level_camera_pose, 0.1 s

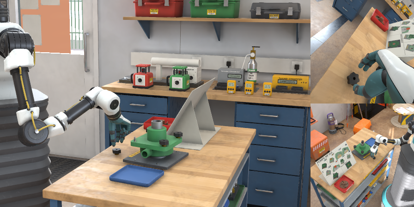R -159 557 1877, 0 100 0, 35 0 94, 43, tips 15 18 124, 24 75 125, 6 76 125, -10 40 66, -21 39 60. Base. Camera 615, 0 20 98, 100 -1 0
R460639719500600500535500594043t500500500i500500500m500500500r500500500l500500500 B500500500

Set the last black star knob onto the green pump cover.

R460642719500600500535500594043
